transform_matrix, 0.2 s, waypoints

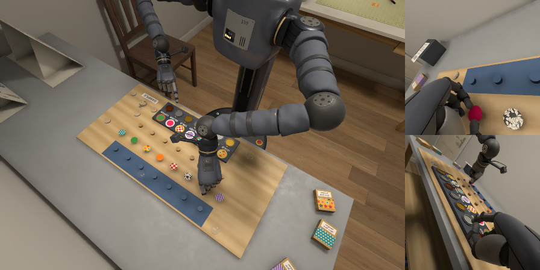R 364 -140 856, 20 27 -94, 56 75 34, 0, tips 33 78 94, 29 110 121, 5 41 64, -10 37 58, -22 37 55. L 578 245 850, 0 1 -100, -71 -71 -1, 11, tips 17 -28 106, 18 -63 108, 6 -43 71, -10 -40 63, -21 -39 57. Base. Camera 785 421 1582, -41 -36 -84, -67 74 1
right matrix: -0.802 0.562 0.204 0.364 0.597 0.755 0.270 -0.140 -0.002 0.339 -0.941 0.856; gripper: 0.000; thumb: 0.033 0.078 0.094; index: 0.029 0.110 0.121; middle: 0.005 0.041 0.064; ring: -0.010 0.037 0.058; little: -0.022 0.037 0.055
left matrix: 0.707 -0.707 0.003 0.578 -0.707 -0.707 0.005 0.245 -0.002 -0.005 -1.000 0.850; gripper: 0.011; thumb: 0.017 -0.028 0.106; index: 0.018 -0.063 0.108; middle: 0.006 -0.043 0.071; ring: -0.010 -0.040 0.063; little: -0.021 -0.039 0.057
base: 0.000 0.000 0.000

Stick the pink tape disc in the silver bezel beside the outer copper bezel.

right matrix: -0.802 0.562 0.204 0.364 0.598 0.755 0.271 -0.141 -0.002 0.339 -0.941 0.856; index: 0.029 0.110 0.122; middle: 0.005 0.040 0.065; ring: -0.009 0.037 0.059; little: -0.021 0.037 0.055
left matrix: 0.567 -0.824 0.003 0.557 -0.824 -0.566 0.005 0.208 -0.002 -0.005 -1.000 0.857; gripper: 0.009; index: 0.017 -0.061 0.107; little: -0.021 -0.039 0.058
